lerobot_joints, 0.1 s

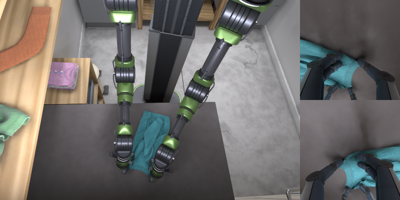R joints -12 13 73 -6 -50 -154, 591 -100 20, -6 18 -98, -99 14 8, 34, tips 0 -26 145, 12 26 147, -12 25 147. L joints -18 19 64 -5 -47 -155, 604 27 20, -8 -17 -98, 100 1 -8, 36, tips 0 27 145, 12 -25 147, -12 -26 147. Torso joints 721. Base. Camera 734 -39 1186, -42 -1 -91, -17 98 7
{"right_j1.pos": -11.5, "right_j2.pos": 13.4, "right_j3.pos": 72.6, "right_j4.pos": -5.7, "right_j5.pos": -50.1, "right_j6.pos": -154.2, "right_grip.pos": 27, "right_thumb_x.pos": 0.0, "right_thumb_y.pos": -25.9, "right_thumb_z.pos": 145.4, "right_index_x.pos": 11.5, "right_index_y.pos": 26.1, "right_index_z.pos": 146.8, "right_middle_x.pos": -11.5, "right_middle_y.pos": 25.1, "right_middle_z.pos": 146.9, "left_j1.pos": -18.5, "left_j2.pos": 19.1, "left_j3.pos": 64.4, "left_j4.pos": -5.3, "left_j5.pos": -47.2, "left_j6.pos": -154.8, "left_grip.pos": 28, "left_thumb_x.pos": 0.0, "left_thumb_y.pos": 27.3, "left_thumb_z.pos": 145.5, "left_index_x.pos": 11.5, "left_index_y.pos": -25.4, "left_index_z.pos": 146.7, "left_middle_x.pos": -11.5, "left_middle_y.pos": -25.6, "left_middle_z.pos": 146.7, "t1.pos": 721.3, "forward.pos": 0.0, "left.pos": 0.0, "turn_left.pos": 0.0}

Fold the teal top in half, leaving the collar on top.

{"right_j1.pos": -11.5, "right_j2.pos": 13.5, "right_j3.pos": 71.9, "right_j4.pos": -5.3, "right_j5.pos": -50.0, "right_j6.pos": -154.4, "right_grip.pos": 17, "right_thumb_x.pos": 0.0, "right_thumb_y.pos": -17.0, "right_thumb_z.pos": 142.8, "right_index_x.pos": 11.5, "right_index_y.pos": 18.2, "right_index_z.pos": 144.7, "right_middle_x.pos": -11.5, "right_middle_y.pos": 17.1, "right_middle_z.pos": 144.9, "left_j1.pos": -18.5, "left_j2.pos": 19.3, "left_j3.pos": 63.9, "left_j4.pos": -5.1, "left_j5.pos": -47.2, "left_j6.pos": -154.9, "left_grip.pos": 19, "left_thumb_x.pos": 0.0, "left_thumb_y.pos": 18.3, "left_thumb_z.pos": 142.9, "left_index_x.pos": 11.5, "left_index_y.pos": -18.4, "left_index_z.pos": 144.7, "left_middle_x.pos": -11.5, "left_middle_y.pos": -18.6, "left_middle_z.pos": 144.8, "t1.pos": 720.8, "forward.pos": 0.0, "left.pos": 0.1, "turn_left.pos": 0.0}
